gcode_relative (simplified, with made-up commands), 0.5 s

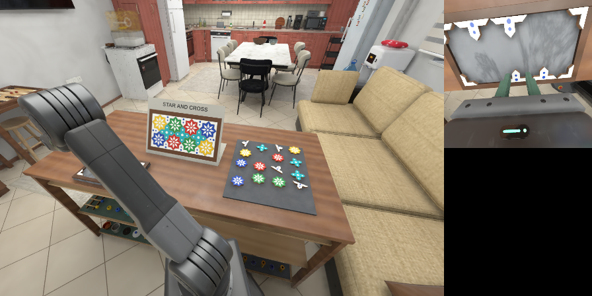R 539 398 55, 0 0 -100, -43 -90 0, 32. Base. Camera -85 -15 633, 75 -16 -64, -21 -98 0

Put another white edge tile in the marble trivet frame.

G91 G1 X-25.1 Y-87.2 Z20.6 A0.1 B0.0 C-1.8 S33.6
